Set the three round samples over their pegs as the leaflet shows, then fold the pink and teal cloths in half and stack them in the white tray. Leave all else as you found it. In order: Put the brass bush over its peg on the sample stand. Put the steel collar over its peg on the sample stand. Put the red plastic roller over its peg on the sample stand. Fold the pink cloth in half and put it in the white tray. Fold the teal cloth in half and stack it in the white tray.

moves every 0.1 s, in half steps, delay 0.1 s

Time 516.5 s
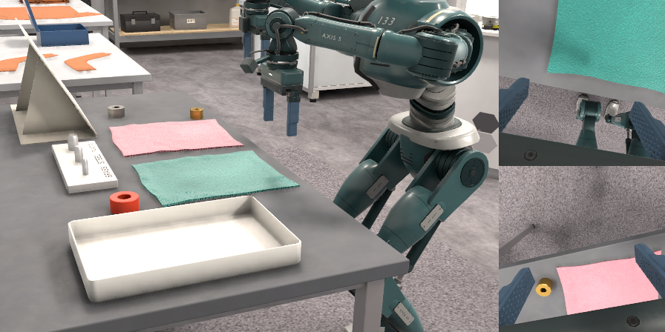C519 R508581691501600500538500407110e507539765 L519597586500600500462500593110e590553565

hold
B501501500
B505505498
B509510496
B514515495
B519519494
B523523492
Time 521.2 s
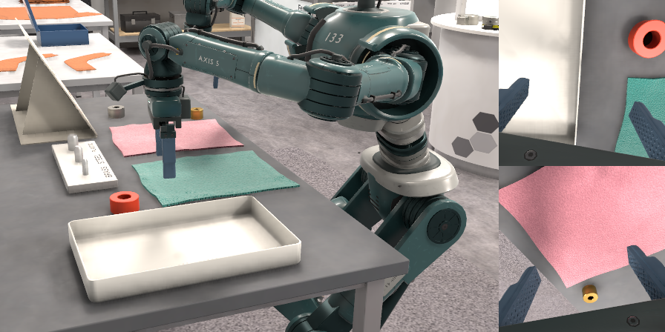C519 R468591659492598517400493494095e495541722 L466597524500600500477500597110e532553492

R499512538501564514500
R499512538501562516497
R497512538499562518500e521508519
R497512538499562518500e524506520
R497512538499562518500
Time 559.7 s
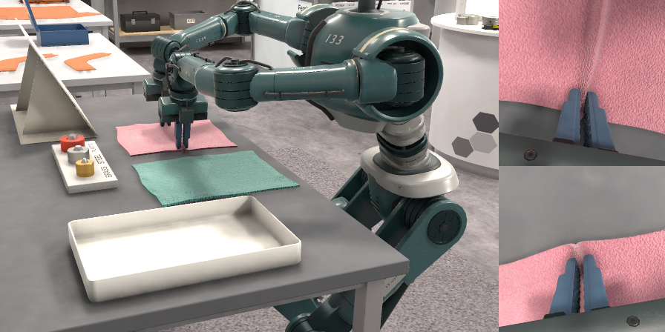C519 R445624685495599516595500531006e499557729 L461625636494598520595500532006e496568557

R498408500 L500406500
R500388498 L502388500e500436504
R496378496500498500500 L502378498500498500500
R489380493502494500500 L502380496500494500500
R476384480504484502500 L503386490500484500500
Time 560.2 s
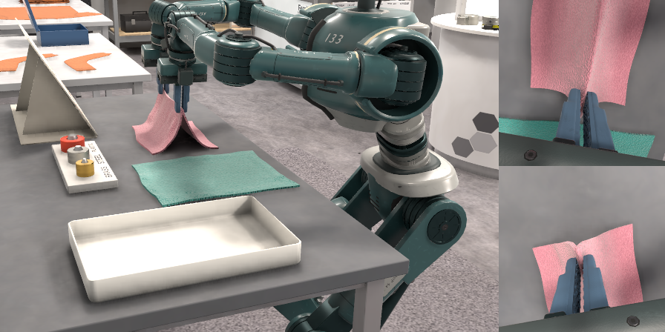C519 R444598684494599516595500532006e500551729 L461599636493598520595500533006e496555557

R463390467504476502500 L505394484500476500500
R448408448506464502500e456448441 L506410475500464500500e513442487
R435426431506454504500 L506428471500454500500
R428450417508448505500 L506452471500448500500
R425470409509444507500 L504472474500444500500
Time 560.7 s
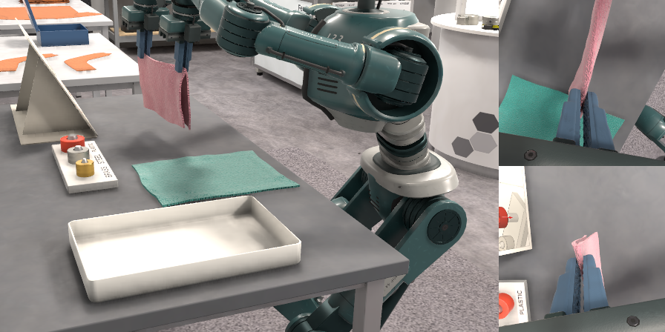C519 R432574671487598518580500559006e491540717 L462575630487598517580500559006e499540555

R427486403507442510500 L500486476500442498500
R431494401507442510500 L494494478500442498495
R437498398505444510500 L491500483500444500500
R443502398505446510500 L487502485500446500500e506482504
R456502415503454510500 L487500489500454500500e505484508
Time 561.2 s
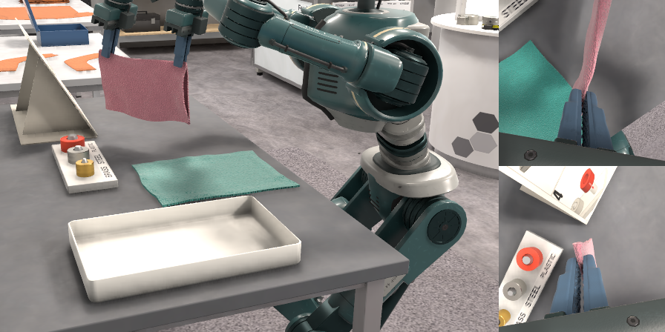C519 R414571645473595512541500591005e479535695 L461572625481598509541500591004e500536553

R467500436503464508500 L490498495500466500500
R483500465 L494500498500482500500
R493502488498494502500
hold
hold
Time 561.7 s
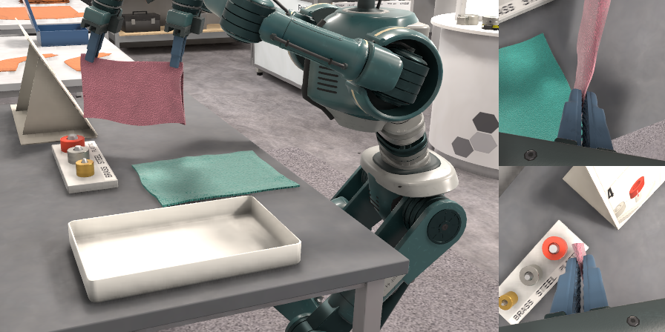C519 R409571634467594507521500598005e476536685 L459572623480598505521500598004e501534554

R500500500 L500500500500498500500
hold
hold
B500502506
B500507518
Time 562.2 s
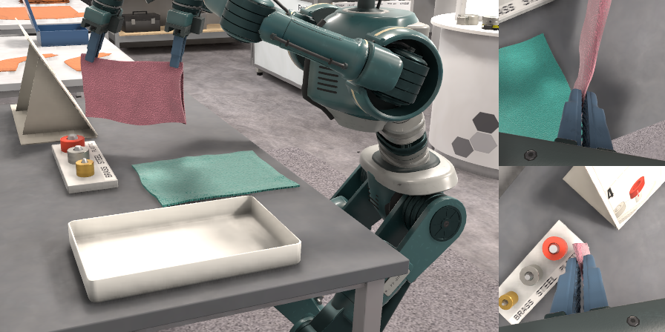C519 R409571634467594507521501598005e476536685 L459572623480598504521500598004e501534555

B500514532
B500520545
L502500496 B500525556
B500528566
B500531572
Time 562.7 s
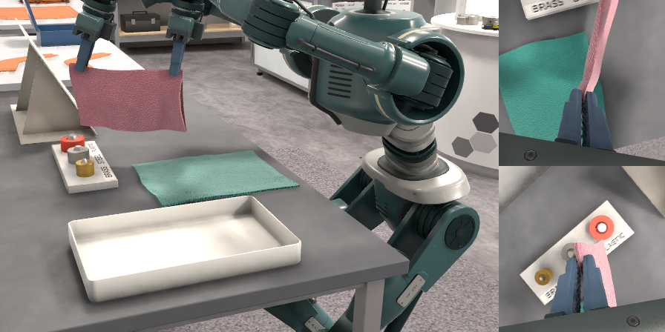C519 R410571600466594502506501600005e470536665 L462572598479598501506500600004e511534538

B499533577
B499534578
B499532576
R500500500500500502500 B500530571
R498500502 B500527565
